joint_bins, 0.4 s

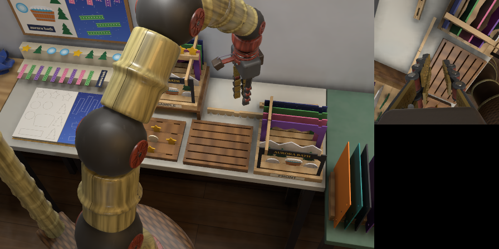R joints -14 20 29 86 0 44 40, 613 143 162, 0 0 -100, -44 -90 0, 22. Torso joints 254. Base. Camera -62 -368 1172, 39 45 -81, 70 -71 -6

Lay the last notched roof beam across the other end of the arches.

118 144 130 117 128 122 195 43 128 128 128 128
